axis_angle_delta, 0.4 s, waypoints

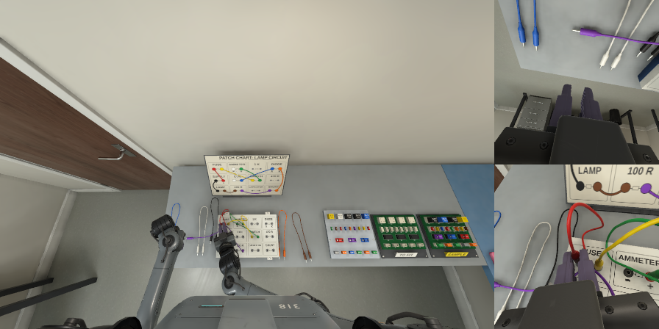R 227 131 88, 73 27 -63, 35 -94 0, 10. L 138 328 137, -42 0 -91, 1 -100 0, 17. Base. Head 0 69. Camera 216 0 1016, 36 0 -93, 0 -100 0

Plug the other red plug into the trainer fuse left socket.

right position: -0.1 -0.1 -0.4; rotation: -0.03 0.02 1.00 2.3; gripper: 0.0
left position: 0.0 0.0 0.0
